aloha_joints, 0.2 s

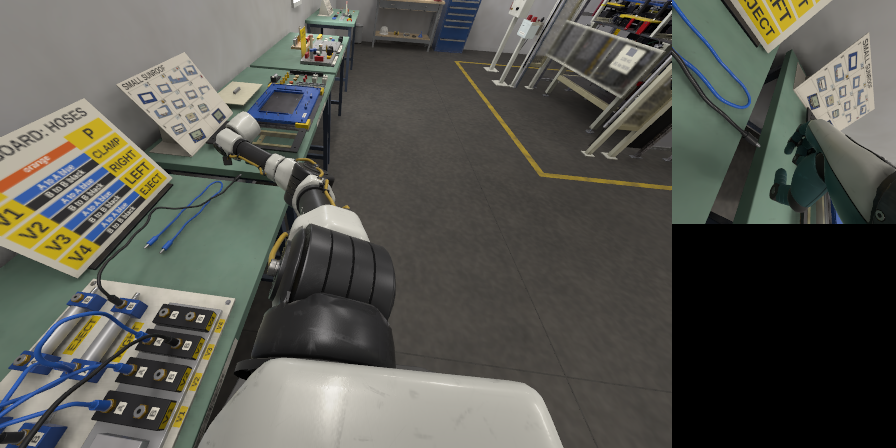R joints 22 63 57 42 -51 -15, 406 -794 59, -12 -39 -91, 96 -29 0, 12, tips 18 27 106, 17 66 108, 7 43 74, -10 40 66, -21 39 59. Torso joints 340. Base. Head -85 49. Camera 17 -86 577, 3 -65 -76, -100 -9 4
[0.378, 1.092, 1.000, 0.735, -0.895, -0.262, 0.13, 0.018, 0.027, 0.106, 0.017, 0.066, 0.108, 0.007, 0.043, 0.074, -0.010, 0.040, 0.066, -0.021, 0.039, 0.059, 0.340, 0.000, 0.000, 0.000, -1.482, 0.853]

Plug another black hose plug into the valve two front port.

[0.376, 1.093, 1.002, 0.734, -0.896, -0.260, 0.13, 0.018, 0.027, 0.106, 0.018, 0.066, 0.108, 0.007, 0.043, 0.074, -0.010, 0.040, 0.065, -0.022, 0.039, 0.060, 0.340, 0.000, 0.000, 0.000, -1.481, 0.853]
